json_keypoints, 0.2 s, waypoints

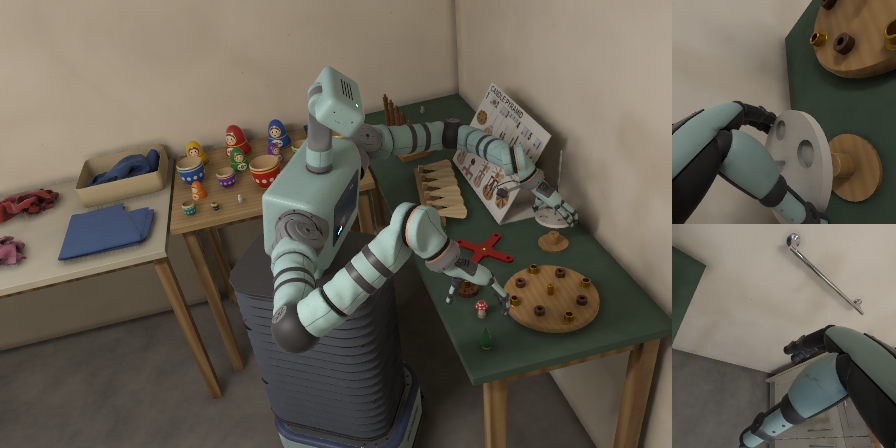R 521 -367 1112, 0 0 -100, 100 0 0, 81, tips 13 -10 103, 18 89 104, 3 90 105. L 627 227 896, 16 27 -95, -89 46 -2, 81, tips 12 16 100, 18 -94 101, 3 -94 102. Base. Camera 674 -1178 1897, -37 74 -57, 93 34 -16
{"right": {"points": [521.3, -367.0, 1232.1, 471.0, -367.2, 1112.1, 571.6, -367.4, 1112.1], "thumb": [12.6, -10.3, 103.3], "index": [17.8, 89.0, 104.3], "middle": [3.4, 89.6, 105.3]}, "left": {"points": [607.6, 194.5, 1009.5, 582.3, 250.2, 894.7, 671.5, 203.6, 896.5], "thumb": [12.4, 16.4, 100.0], "index": [18.3, -94.4, 101.3], "middle": [3.5, -94.3, 102.4]}, "base": [0.0, 0.0, 0.000]}

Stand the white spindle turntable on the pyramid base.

{"right": {"points": [521.3, -367.5, 1232.0, 471.1, -367.6, 1112.0, 571.7, -367.8, 1112.1]}, "left": {"points": [607.8, 194.9, 1010.4, 582.4, 250.3, 895.5, 671.5, 203.6, 897.3], "thumb": [11.1, 9.1, 102.0], "index": [17.8, -86.4, 104.3], "middle": [4.0, -88.6, 103.4]}}
